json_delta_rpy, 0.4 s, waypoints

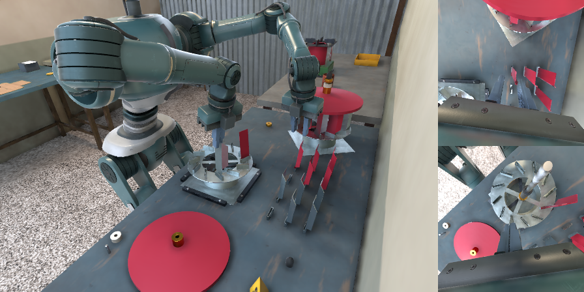R 322 -68 188, -20 7 -98, 43 90 -2, 0. L 491 158 155, -2 19 -98, 98 -19 -5, 28. Base. Camera 663 -596 561, -46 72 -52, 86 51 -6

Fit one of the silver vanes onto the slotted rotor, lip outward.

{"left": {"position": {"x": 5.5, "y": 3.5, "z": -21.3}, "rotation": {"roll": 1.2, "pitch": -2.2, "yaw": 10.2}}, "base": {"forward": -0.2, "left": 0.1, "turn_left": 0.0}}
